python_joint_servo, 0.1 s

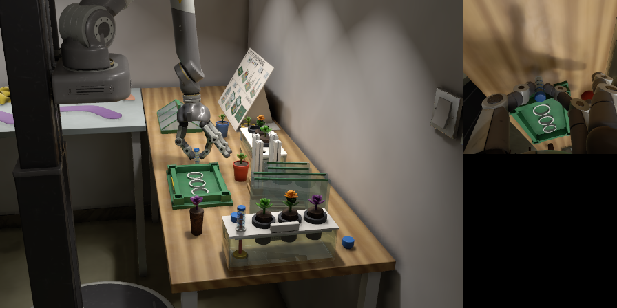R joints -44 52 -10 129 -36 4 92, 381 155 53, 6 -17 -98, 93 -34 12, 14, tips 0 -20 175, 30 105 172, 0 17 178, -30 107 171. Torso joints 899. Base. Camera 132 -1495 734, 20 90 -38, 98 -21 2
arm.servo_j([-0.766, 0.899, -0.177, 2.254, -0.631, 0.071, 1.603])
arm.gripper.move(0.014)
arm.move_thumb(0.000, -0.020, 0.175)
arm.move_index(0.030, 0.105, 0.172)
arm.move_middle(0.000, 0.017, 0.178)
arm.move_ring(-0.030, 0.107, 0.171)
torso.move(0.899)
base.move(0.000, 0.000, 0.000)

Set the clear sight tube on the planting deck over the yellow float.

arm.servo_j([-0.702, 0.767, -0.131, 2.304, -0.654, 0.170, 1.528])
arm.gripper.move(0.000)
arm.move_thumb(0.000, -0.009, 0.171)
arm.move_index(0.030, 0.104, 0.173)
arm.move_middle(0.000, -0.002, 0.171)
arm.move_ring(-0.030, 0.106, 0.171)
